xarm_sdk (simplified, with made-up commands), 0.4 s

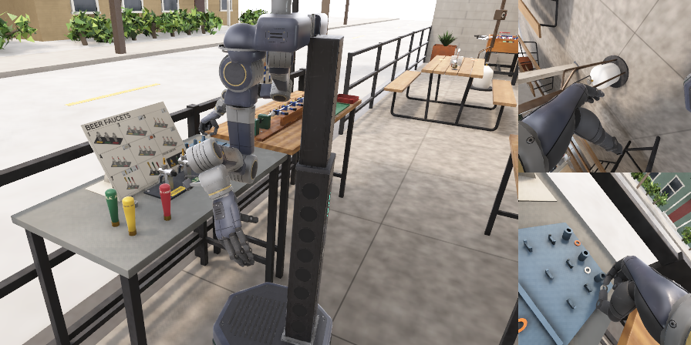R 512 -497 33, -2 -1 -100, 99 14 -2, 3, tips 18 33 107, 18 58 108, 6 45 65, -10 42 58, -22 41 52. L -28 461 139, -59 -43 -69, 5 -87 49, 96, tips 15 12 123, 21 -106 124, 4 -106 125, -13 -107 122, -28 -104 102. Base. Camera -269 1202 682, 26 -87 -42, -96 -30 3
right.set_servo_cartesian([511.7, -496.5, 33.1, -179.1, 0.2, 98.0])
right.set_gripper_position(31)
right.move_thumb(17.8, 32.9, 106.6)
right.move_index(18.3, 58.2, 108.0)
right.move_middle(6.3, 44.6, 64.6)
right.move_ring(-9.8, 41.8, 57.9)
right.move_little(-21.8, 41.2, 52.0)
left.set_servo_cartesian([-28.5, 461.3, 138.9, 144.4, 31.9, -17.5])
left.set_gripper_position(850)
left.move_thumb(15.0, 12.0, 123.1)
left.move_index(21.1, -105.7, 124.2)
left.move_middle(4.0, -106.2, 125.3)
left.move_ring(-12.5, -106.9, 121.5)
left.move_little(-28.1, -104.4, 102.2)
base.move(0.0, 0.0, 0.0)

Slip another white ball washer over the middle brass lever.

right.set_servo_cartesian([501.0, -443.5, 67.6, -179.1, 0.1, 98.1])
right.set_gripper_position(4)
right.move_thumb(17.7, 35.4, 104.9)
right.move_index(19.4, 54.1, 106.3)
right.move_middle(6.3, 44.7, 64.6)
right.move_ring(-9.9, 42.0, 57.8)
right.move_little(-21.2, 40.4, 52.5)
left.set_servo_cartesian([-28.4, 461.4, 138.8, 144.4, 31.9, -17.5])
base.move(-0.1, -0.1, 0.0)
